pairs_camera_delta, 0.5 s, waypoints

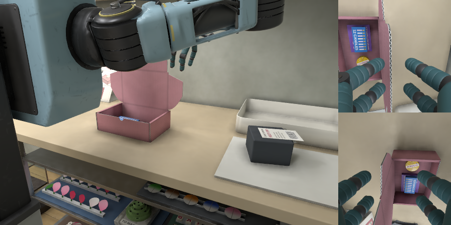R 45 -176 816, -18 85 50, -45 39 -81, 56, tips 19 -36 131, 19 36 131, -19 37 131, -19 -36 131. L -141 -271 925, 8 87 49, 44 -47 76, 24, tips 19 20 131, 19 -20 131, -19 -20 131, -19 20 131. Base. Camera 1223, 1 -95 -33

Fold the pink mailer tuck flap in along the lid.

R: position x=+0 y=+0 z=+0 rotation rx=-0.4 ry=-0.1 rz=+0.0 grip=-25 thumb thumb_x=+0 thumb_y=+15 thumb_z=-1 index index_x=+0 index_y=-16 index_z=-1 middle middle_x=+0 middle_y=-16 middle_z=-1 ring ring_x=+0 ring_y=+16 ring_z=-1 | L: position x=+0 y=+38 z=+14 rotation rx=+0.0 ry=+0.0 rz=+0.1 grip=-18 thumb thumb_x=+0 thumb_y=-8 thumb_z=+0 index index_x=+0 index_y=+9 index_z=+0 middle middle_x=+0 middle_y=+11 middle_z=+0 ring ring_x=+0 ring_y=-7 ring_z=+0 | base forward=+0 left=+0 turn_left=+0.0
